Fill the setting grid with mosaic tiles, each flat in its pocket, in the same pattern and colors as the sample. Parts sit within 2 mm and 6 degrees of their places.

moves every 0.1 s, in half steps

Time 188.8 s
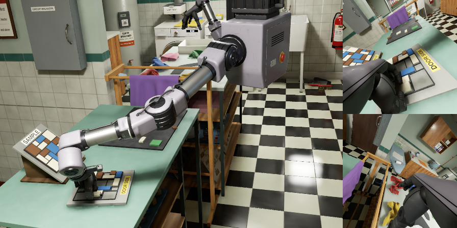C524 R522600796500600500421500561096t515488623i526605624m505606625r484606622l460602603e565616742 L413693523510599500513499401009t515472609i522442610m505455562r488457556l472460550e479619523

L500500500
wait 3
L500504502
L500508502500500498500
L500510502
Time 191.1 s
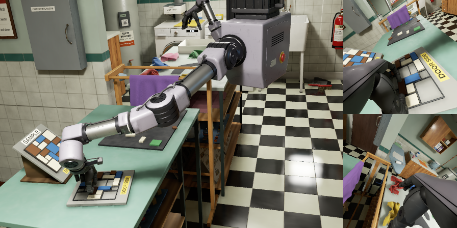C524 R522600796500600500421500561096t515488623i526605624m505606625r484606622l460602603e565616742 L412690531510599499513497401020t515479609i523432610m505457569r488459561l473461555e481615519

L504482602502500502500m500500505r500501505l500501504
L507490610t500501499r500501504l500501504
L507498610502500502500t501498499i500499500m500499502r500501503
L503500612
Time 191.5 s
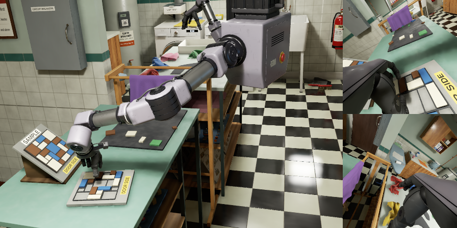C524 R522600796500600500421500561096t515488623i526605624m505606625r484606622l460602603e565616742 L413688554509600499513498401024t515481608i523427609m505456574r489460566l473462559e482608516

L503500610502500502500m500500501
L503500610502500504500
L503500606
L503500608502498504500
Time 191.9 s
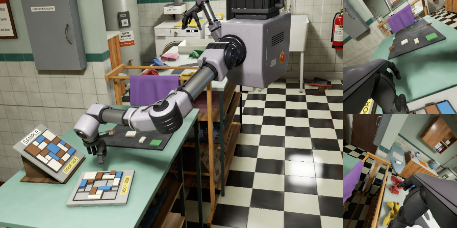C524 R522600796500600500421500561096t515488623i526605624m505606625r484606622l460602603e565616742 L414688577508600500513498401023t516480608i523427609m505457574r489460566l473462559e483621520

L503500610
L505500608
L503500606500500502500
L503500606500500504500
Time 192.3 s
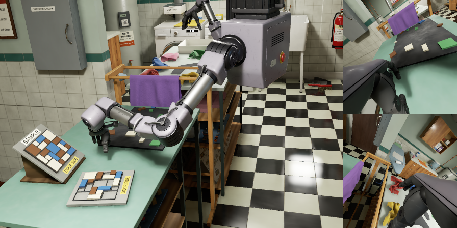C524 R522600796500600500421500561096t515488623i526605624m505606625r484606622l460602603e565616742 L415688601507600500514499401023t516480608i523427609m505457574r489460566l473462559e483641535

L503500608
L505500610500498502500
L505500606
L505502608498500502500
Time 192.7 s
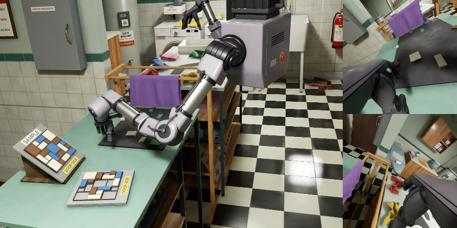C524 R522600796500600500421500561096t515488623i526605624m505606625r484606622l460602603e565616742 L416688624505600500515499401023t516480608i523427609m505457574r489460566l473462559e483655559

L503502608498500504500
L503500610500500504500
L503500606
L503500606500500502500
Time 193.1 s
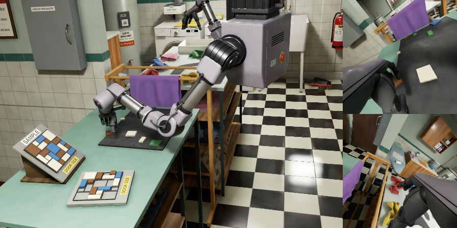C524 R522600796500600500421500561096t515488623i526605624m505606625r484606622l460602603e565616742 L416688647504600500514499401023t516480608i523427609m505457574r489460566l473462559e485659585

L505500610500500504500
L505500608
L505500608
L503498606500498504500
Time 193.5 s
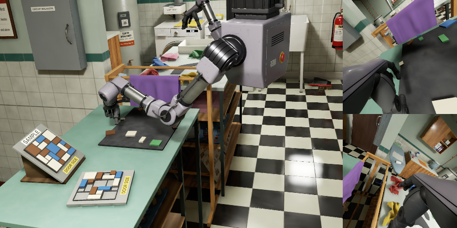C524 R522600796500600500421500561096t515488623i526605624m505606625r484606622l460602603e565616742 L417688671502600500514499401023t516480608i523427609m505457574r489460566l473462559e486655608

L503500608
L503510610
L502518604500500504500
L504520582
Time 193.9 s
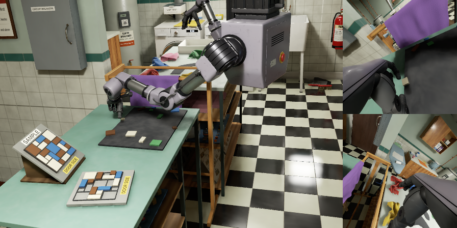C524 R522600797500600500421500561096t515488623i526605624m505606625r484606622l460602603e565616742 L418691694501600499515499401023t516480608i523427609m505457574r489460566l473462559e487645625

L502518556
L499514526
L498512508
L498508500
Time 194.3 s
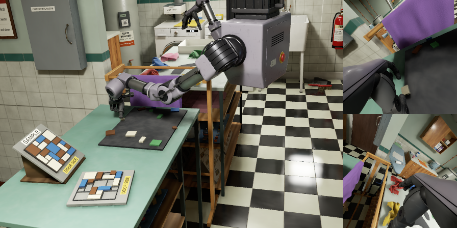C524 R522600796500600500421500561096t515488623i526605624m505606625r484606622l460602603e565616742 L418693699500600500515500401023t516480608i523427609m505457574r489460566l473462559e486639631

hold
hold
L500502498
hold
hold
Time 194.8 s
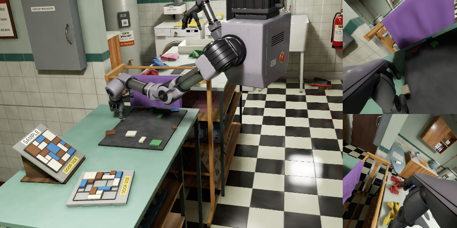C524 R522600796500600500421500561096t515488623i526605624m505606625r484606622l460602603e565616742 L418694699500600500515500401023t516480608i523427609m505457574r489460566l473462559e486639630

hold
hold
L500510502t500497500i500503500
L500522502t500495500i500505500
L502524502
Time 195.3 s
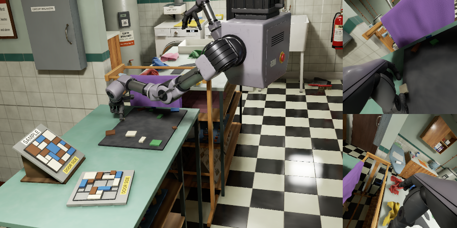C524 R522600796500600500421500561096t515488623i526605624m505606625r484606622l460602603e565616742 L418696699500600500515500401020t516478608i523430609m505457574r489460566l473462559e485639631

L500516500i500505500
L500508500i500505500
Lt500499500i500505500
Lt500498500i500505500
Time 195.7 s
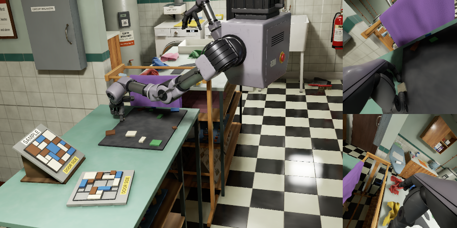C524 R522600796500600500421500561096t515488623i526605624m505606625r484606622l460602603e565616742 L418698699500600500515500401013t516474608i522436609m505457574r489460566l473462559e485639631

Lt500497500i500505500
Lt500497500i500505500
Lt500496500i500505500
Lt500499500i500501500
L500502500t500497499i500503498m500500498r500500498l500500499
Lt501495497i500505496m500500497r500500497l500500497
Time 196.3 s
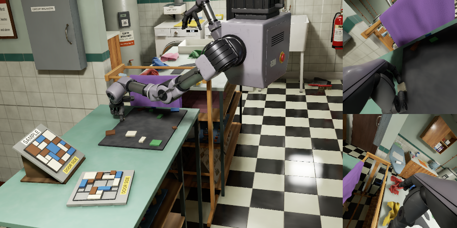C524 R522600796500600500421500561096t515488623i526605624m505606625r484606622l460602603e565616742 L418698699500600500515500401009t516472608i522440610m505457574r489460566l473462559e485639631

Lt501494498m500500497
Lt500492498i499507497m500500497r500500497
Lm500500497r500500497l500500498
L500498500m500500497l500500498
L500492500t501493498m500500497r500500497l500500498
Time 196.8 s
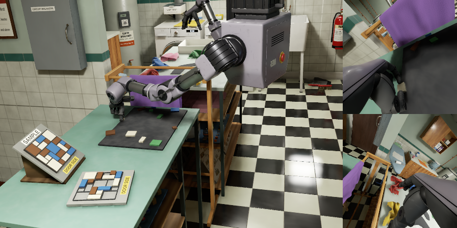C524 R522600796500600500421500561096t515488623i526605624m505606625r484606622l460602603e565616742 L418698699500600500515500401008t515471608i522441610m505456569r489460561l473462556e485639631

L500482496m500500497l500499498
L495468474500492500500m500500497r500499497l500499498
L492460446500484500500
L491464418500476500500t502493497m500500497r500499498l500499498
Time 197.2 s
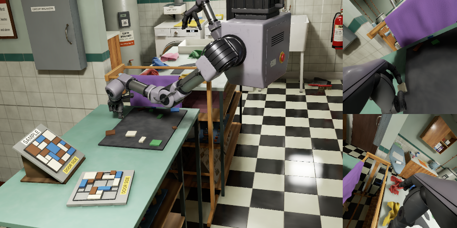C524 R522600796500600500421500561096t515488623i526605624m505606625r484606622l460602603e565616742 L417692694500600500521500402008t515471609i522441610m505456565r488459558l473461553e488645627

L486472401500472500500
L485486395500470498500
L483494395500468498500m500499499r500499499l500499499
L484500397500470500500
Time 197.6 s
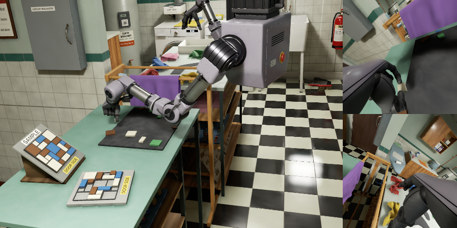C524 R522600796500600500421500561096t515488623i526605624m505606625r484606622l460602603e565616742 L414688672500600500542500409008t515471609i522441610m505456563r488459557l472460551e491657612

L484500397500470500500
L485500395500468498500
L485500395500468498500
L483500393500470500500
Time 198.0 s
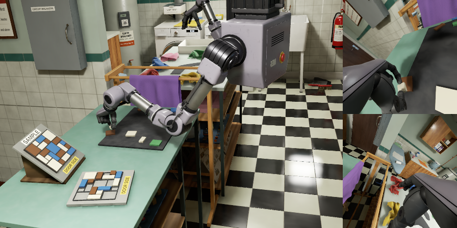C524 R522600797500600500421500561096t515488623i526605624m505606625r484606622l460602603e565616742 L411688652500600500560500420008t515471609i522441610m505455563r488458556l472459551e492663594

L483500395500470500500
L484500399500470500500
L484500397500468500500
L483500395500470500500
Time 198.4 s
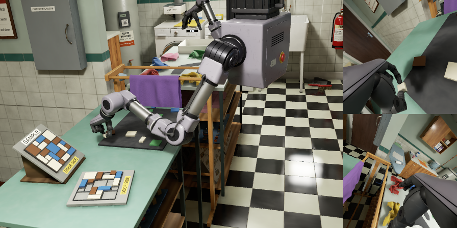C524 R522600796500600500421500561096t515488623i526605624m505606625r484606622l460602603e565616742 L407688627500600501578500438008t515471609i522441610m505455563r488458556l472459551e493664573

L486500397500470500500
L483500393498468500500
L483500395500470500500
L484500399500470500500
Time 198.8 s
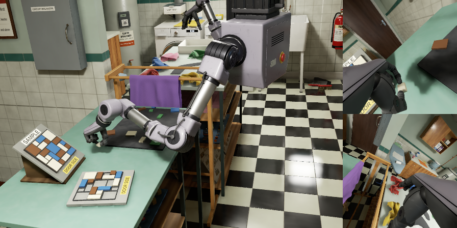C524 R522600797500600500421500561096t515488623i526605624m505606625r484606622l460602603e565616742 L403688604500600500590500457008t515471609i522441610m505455563r488458556l472459551e492658551

L484500397500470500500
L484502397500468500500
L484500399500470500500
L489500420500476500500
